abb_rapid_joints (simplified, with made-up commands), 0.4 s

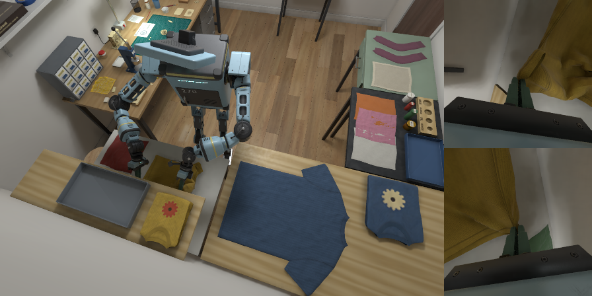R joints 66 49 -70 93 30 -52 -24, 610 -303 105, 68 0 -73, 72 -17 67, 4. L joints 89 15 -86 78 39 -59 -20, 648 9 193, 67 -20 -72, -73 0 -68, 4. Torso joints 491. Base. Camera 948 386 1382, -43 -15 -89, -18 98 -7
T_ROB_R: MoveAbsJ [66.4,48.7,-70.3,92.8,30.4,-52.4,-24.2], v10, fine, tool0;
T_ROB_R: g_MoveTo 3.8;
T_ROB_L: MoveAbsJ [88.5,15.2,-85.9,78.4,39.4,-58.8,-20.1], v10, fine, tool0;
T_ROB_L: g_MoveTo 3.5;
Set_torso [490.5];
Set_base [0.0,0.0,0.0];

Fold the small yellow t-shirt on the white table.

T_ROB_R: MoveAbsJ [65.5,46.0,-70.5,87.6,27.3,-48.9,-24.3], v60, fine, tool0;
T_ROB_R: g_MoveTo 1.5;
T_ROB_L: MoveAbsJ [87.1,13.0,-86.4,72.8,37.2,-55.2,-20.6], v60, fine, tool0;
T_ROB_L: g_MoveTo 0.0;
